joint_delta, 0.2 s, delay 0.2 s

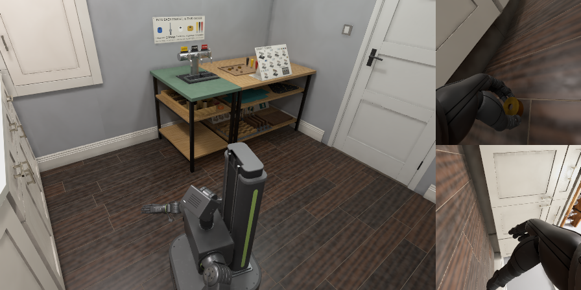R joints -56 16 40 130 -2 -11 3, 279 -506 189, 45 -65 -61, 87 16 47, 81, tips 13 -10 103, 18 89 104, 3 90 105, -11 90 102, -24 88 86. L joints 44 51 -69 83 68 -34 -6, 545 249 50, 0 0 -100, -82 57 0, 29, tips 12 -17 104, 21 -59 106, 6 -59 105, -8 -35 47, -19 -35 43. Torso joints 21. Base. Camera 323 738 1515, -32 -77 -55, -93 35 5

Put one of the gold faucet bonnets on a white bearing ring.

R500500500499500501500500t500500500i500500500m500500500r500500500l500500500 L513511499525484484538485t501484496i499510498m500508498r500500500l500501501 B500500500
